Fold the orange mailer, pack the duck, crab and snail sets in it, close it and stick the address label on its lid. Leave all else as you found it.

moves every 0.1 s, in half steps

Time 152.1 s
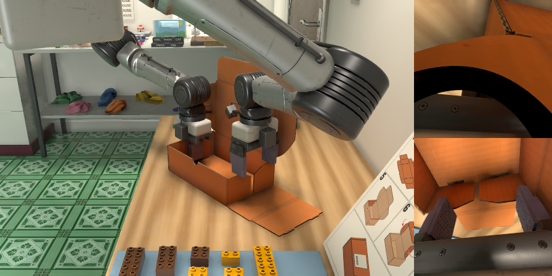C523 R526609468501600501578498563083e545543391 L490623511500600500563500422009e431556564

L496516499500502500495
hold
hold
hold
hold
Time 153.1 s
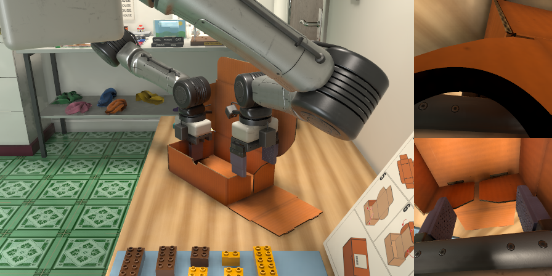C523 R526609468501600501578498563083e545542391 L489623511500600500563500422009e431556564

L496534499
hold
hold
hold
hold
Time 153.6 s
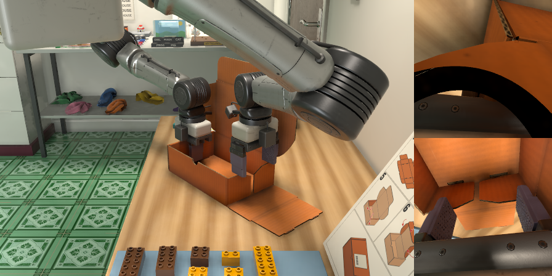C523 R526609468501600501578498563083e545543391 L490624511500600500563500422009e431556564

hold
R492498491 L494528498500502500527
R493482487497506503460 L494528498502502501500
R508482471499530502460 L490526502509502508500
R529490454499556502460 L488526508517502514500
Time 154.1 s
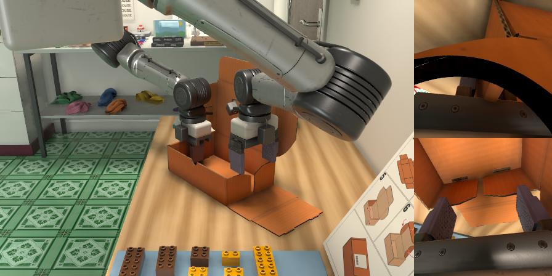C523 R526606466501600500583499555084e545542388 L489624511498600502562503422023e432557563

R538500443499568502500 L487524510520502516500
R541502443500572500460 L488524508519500515500
R543508444500572500460 L489524504512500510500
R540514445500570500460e487496446
R540524445500570500460e485498452
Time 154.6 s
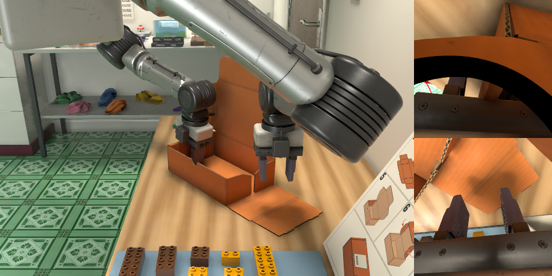C523 R537608452500600500600500494044e542542372 L488624513490599513561517423036e436557561

R540534445500570500460e480504455 L494522501502500501500
R540544445500570500464e477508461 L498522496494500495500
R540550445500570500500 L501520493488500490500
R540552447500570500500 L500522490484500487500e480498509
R539550449498566499500 L500522490483500489500
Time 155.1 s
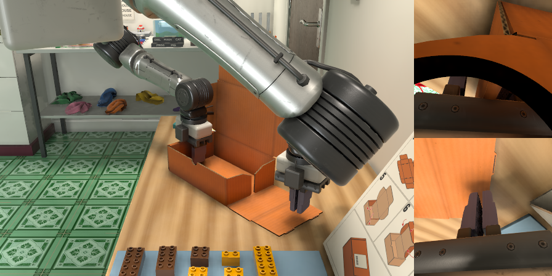C523 R546618439499600500580501439004e536544362 L489623512495600506562508422036e433557563

R524532468498540499500 L498520493489500494500
R507512485500514500500
hold
hold
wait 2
R497500497
